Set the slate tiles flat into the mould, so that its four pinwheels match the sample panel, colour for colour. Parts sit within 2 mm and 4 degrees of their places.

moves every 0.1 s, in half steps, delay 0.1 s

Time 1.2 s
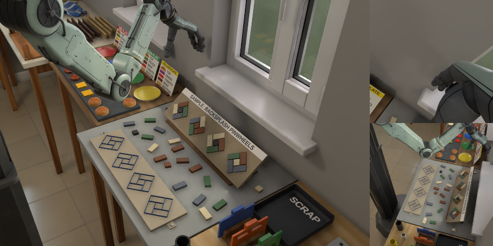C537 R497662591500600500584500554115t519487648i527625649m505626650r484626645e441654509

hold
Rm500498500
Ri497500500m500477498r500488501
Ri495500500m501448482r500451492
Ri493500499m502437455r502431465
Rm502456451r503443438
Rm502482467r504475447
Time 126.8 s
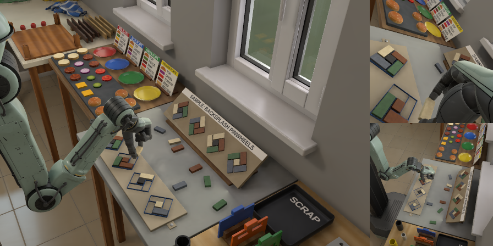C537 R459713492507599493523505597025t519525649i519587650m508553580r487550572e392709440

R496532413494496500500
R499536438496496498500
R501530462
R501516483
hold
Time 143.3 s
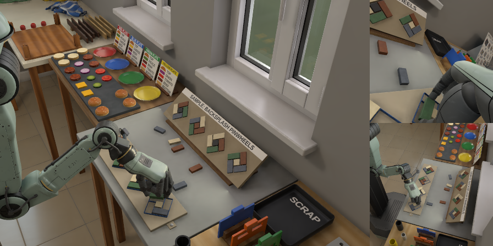C537 R479722453508599493597491479026t520524648i520587650m508553581r487549571e373708433

R500508500
R500506503
R497504505t501504500i500497500
R500506500510500505500t500501500i500499500
R502508493519500510500t500499500i500499500
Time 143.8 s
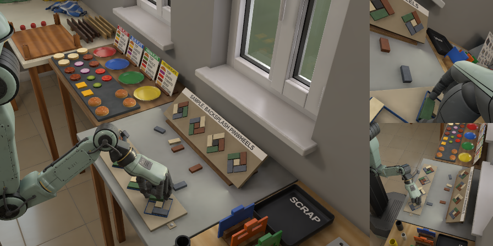C537 R479724454507600494598491480026t519525648i520588650m508553581r487549571e372708433

R502506493515500508500i501500500
Rt500498500i500501500
hold
Rt500496500i500503500
Rt499495500
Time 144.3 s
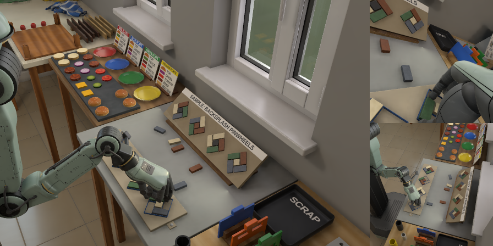C537 R479725453503600502598498479028t520523648i520589650m508553581r487549571e373708435

Rt499495500
Rt499496500
Rt500497500
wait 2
R500484500
R503466503502502499500t500501501i499498500m500500509r500499508
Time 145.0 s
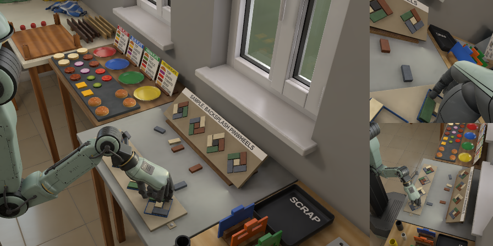C537 R479725453503600502598498479035t519518648i520592650m508553581r487549571e374709435

R516466518502510499500t500506501i499494500
R530476535500520500500t500509500i500491500
R546488556501530502500t500511500
R558496569501538502500t500501499i500497499
R561498574503542500500t500504499i501494499m500500499r500500499
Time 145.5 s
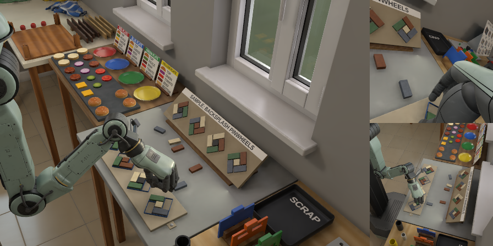C537 R487718462504600503592498461021t519528649i520583650m508552589r487548579e393709441

R561500574503542500500t500501500i500498500m500500501r500500501
R560500572502542499500t500503500i500498500r500500501
R559502571502540499500t500503500m500500501
R553512568503536500500t500502500i500497500m500500499r500500499
R548520559503532500500t500503499i500495499m500500496r500500497
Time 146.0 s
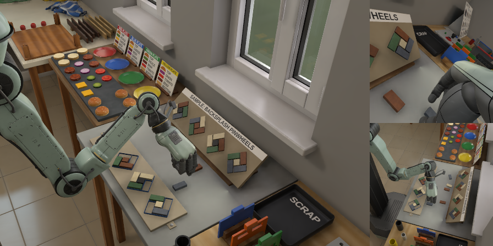C537 R504719483505600503569498428017t520530648i520580650m508552590r487548580e416703459

R537524545502524499500t500501500i500501500m500501500r499500500
R524522527502516499500i500502500m500500502r500500501
R512512514502508499500t500500501m500500502
hold
R499500498
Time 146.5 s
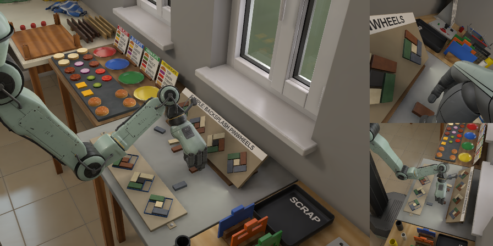C537 R511724492506600503556499417015t520532649i521580650m508552590r487548579e423699465

hold
R500502500
R500510500
R500520500t500503500
R500520500t500505500i500497501
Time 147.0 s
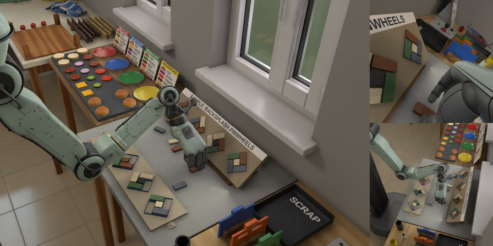C537 R511725491506600503556499417015t520532649i521580650m508552590r487548579e422700465

R500512500502502499500
R500506500t500502500i500499500
Ri500497500
Ri500497500
Rt499502500
Rt500505500i501494499
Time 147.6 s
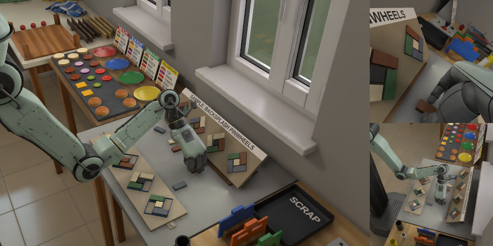C537 R512727491507600503555499417009t520536649i520577651m508552590r487548579e422700464

Rt500506499i501492499
Rt500502499i501496499
Rt500505498i501493498m500500498r500500498
Ri501494498m500499496r500500496
hold
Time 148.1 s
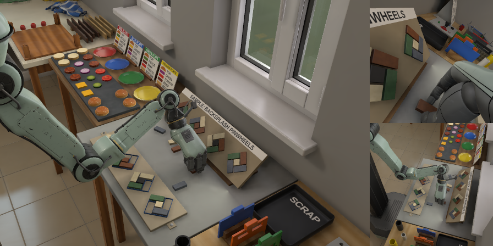C537 R512728491507600503555499417006t519538649i521575651m508553588r487549578e422700464

Rm500500496r500500497
Rt501505499i501494499m500500497r500501497
hold
Rm500501498
R500502500
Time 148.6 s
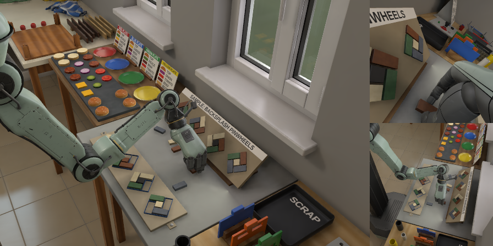C537 R511727491507600503555499417006t519538649i521575651m508552583r487549573e422700464

R500486500
R497470497501496502500
R486462475504486502500
R475466447508476503500
R464476425512468508500
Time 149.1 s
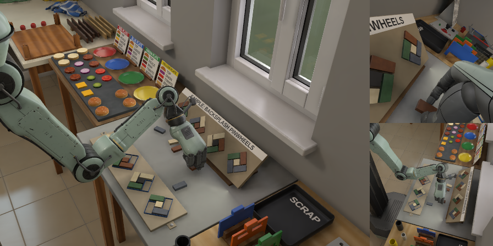C537 R509721488505600506562501421006t520538649i521574651m508553582r487550573e419702460

R458482412514462509500
R458490409514460509500
R461496415511460509500
R460500418509460511500
R462500419508462512500
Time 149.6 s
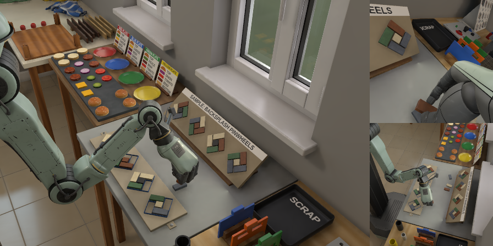C537 R498718465492598518585516450006t520538649i521574651m508553582r487550573e406708444

R464502422508464512500
R469510437506472510500
R478516456504480507500
R489514475501488504500
R498506491
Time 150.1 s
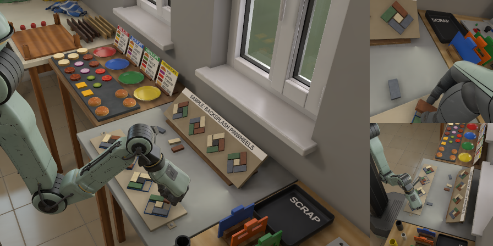C537 R489720448479596520593526476006t520538649i521574651m508553582r487550573e402709439

R500502500498500501500
hold
hold
R500504500
R502510499
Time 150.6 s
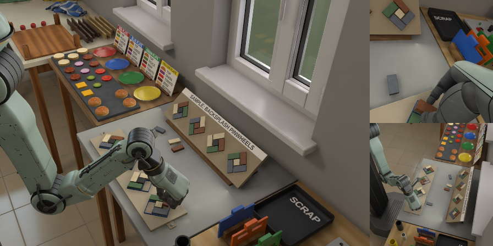C537 R489721447478596519593527476006t520538649i521574651m508553582r487550573e402709439

R502512499
R500510500
R500506497
R502502496t501504499i500495499
R502502499496498501500t501502500i500498500
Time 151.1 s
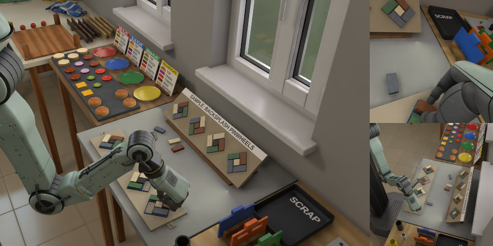C537 R489723447478596519593527476006t520538649i521574651m508553582r487550573e401709439

R500504503491498502500t500499500i501500500
R500502503491500502500i500501500
R501500502
Rt500499500i500502500
R500500500t500498500i500504500
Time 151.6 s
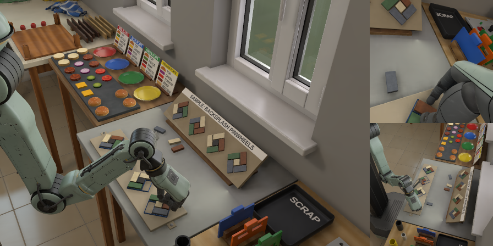C537 R489724447476596514593527476008t520537649i521575651m508553582r487550573e402709439

Rt500495500i499508500m500500502r500500501
Rt500496500i498508499m500500503r500499504
Rr500499505
Rm500500503r500499504
Rr500500503
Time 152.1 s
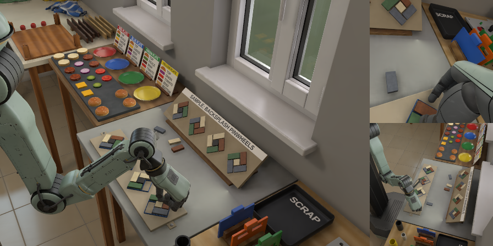C537 R489724447476596514593527476016t520532649i520582649m508553585r487548578e402709439

Ri499502500m500500503
Ri499501501
Rm500500502
Ri499500501
R500494500e497494500
R500480500e497478500
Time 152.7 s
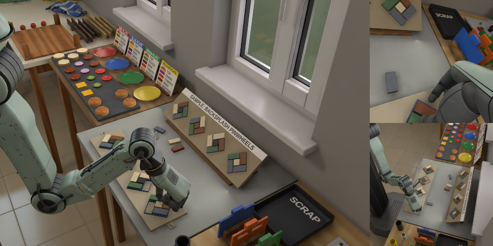C537 R489723447476596514593527476016t520532649i520582651m508553589r487549580e402708439

R500464500i500499500e500464500
R500452500i500498500e503458500
R500446500e506456500
R500452500e503458500
R500460500i500499499e497460500
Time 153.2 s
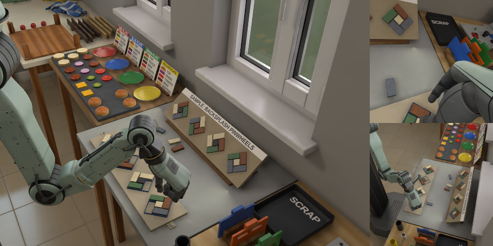C537 R489710447476596514593526475016t520532649i520581651m508553589r487549580e403697439

R500470500e492460499
R500486500e492474499
hold
hold
hold
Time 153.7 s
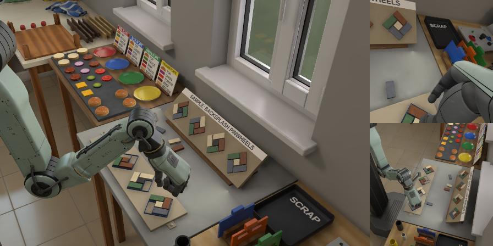C537 R489707447476596514593527476015t520532649i520580650m508553589r487549580e402691439

hold
R500504527499508496500t500501500
R500512555498516494500t500503499i500499500
R502518575496522493500t500505499i500497500m500499497r500500497
R505520585496528490500t500501500i500501500m499500500r499500500
